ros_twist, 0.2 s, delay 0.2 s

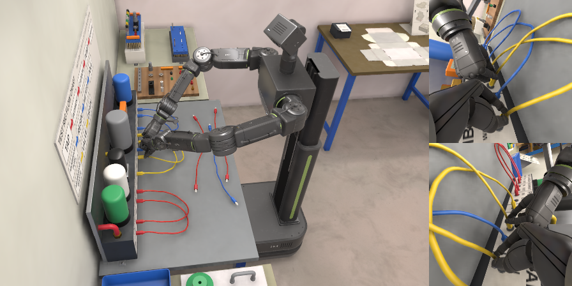R 671 -31 65, 57 -15 -81, 26 96 0, 0, tips 10 31 106, 15 45 106, 5 38 52, -8 36 47, -18 35 42. L 674 64 68, 47 13 -87, -24 97 2, 0, tips 9 -31 104, 15 -45 106, 5 -38 53, -8 -35 48, -19 -35 43. Base. Camera 568 1253 1279, -13 -71 -69, -99 14 4

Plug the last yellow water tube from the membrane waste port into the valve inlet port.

right_twist: {linear: {x: 0.023, y: -0.005, z: -0.005}, angular: {x: 0.00, y: 0.00, z: 0.00}}
right_gripper: {position: 0.000}
right_thumb: {thumb_x: 0.000, thumb_y: 0.000, thumb_z: 0.000}
right_index: {index_x: 0.000, index_y: 0.000, index_z: 0.000}
right_middle: {middle_x: 0.000, middle_y: 0.000, middle_z: 0.000}
right_ring: {ring_x: 0.000, ring_y: 0.000, ring_z: 0.000}
right_little: {little_x: 0.000, little_y: 0.000, little_z: 0.000}
left_twist: {linear: {x: 0.025, y: 0.003, z: -0.008}, angular: {x: 0.00, y: 0.00, z: 0.00}}
left_gripper: {position: 0.000}
left_thumb: {thumb_x: 0.000, thumb_y: 0.000, thumb_z: 0.000}
left_index: {index_x: 0.000, index_y: 0.000, index_z: 0.000}
left_middle: {middle_x: 0.000, middle_y: 0.000, middle_z: 0.000}
left_ring: {ring_x: 0.000, ring_y: 0.000, ring_z: 0.000}
left_little: {little_x: 0.000, little_y: 0.000, little_z: 0.000}
cmd_vel: {linear: {x: 0.000, y: 0.000}, angular: {z: 0.00}}
